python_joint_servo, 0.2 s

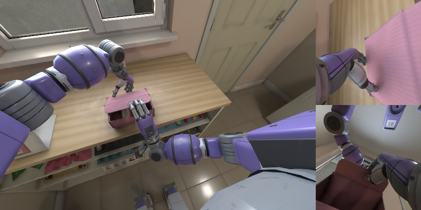R joints 34 26 -79 92 -120 -84 125, 395 -9 1020, 96 20 17, -17 -3 99, 0, tips 16 47 122, 22 60 125, 3 58 125, -12 58 122. L joints 89 11 -81 65 64 -81 -8, 540 33 953, -13 52 -84, -49 71 51, 80, tips 15 0 124, 18 -98 124, 4 -93 125, -12 -93 122. Torso joints 505. Base. Head -18 54. Camera 110 -22 1389, 56 -18 -81, -31 -95 0
right.servo_j([0.590, 0.460, -1.377, 1.604, -2.086, -1.471, 2.188])
right.gripper.move(0.000)
right.move_thumb(0.016, 0.047, 0.122)
right.move_index(0.022, 0.060, 0.125)
right.move_middle(0.003, 0.058, 0.125)
right.move_ring(-0.012, 0.058, 0.122)
left.servo_j([1.545, 0.193, -1.414, 1.128, 1.124, -1.413, -0.139])
left.gripper.move(0.080)
left.move_thumb(0.015, 0.000, 0.124)
left.move_index(0.018, -0.098, 0.124)
left.move_middle(0.004, -0.093, 0.125)
left.move_ring(-0.012, -0.093, 0.122)
torso.move(0.505)
base.move(0.000, 0.000, 0.000)
head.move(-0.314, 0.945)

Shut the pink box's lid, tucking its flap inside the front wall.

right.servo_j([0.596, 0.423, -1.365, 1.525, -2.082, -1.502, 2.215])
right.move_thumb(0.019, 0.074, 0.107)
right.move_index(0.020, 0.042, 0.117)
right.move_middle(0.004, 0.045, 0.119)
right.move_ring(-0.012, 0.050, 0.119)
left.servo_j([1.545, 0.188, -1.414, 1.121, 1.132, -1.416, -0.149])
left.gripper.move(0.077)
left.move_thumb(0.015, 0.001, 0.124)
left.move_index(0.021, -0.091, 0.125)
left.move_middle(0.004, -0.093, 0.126)
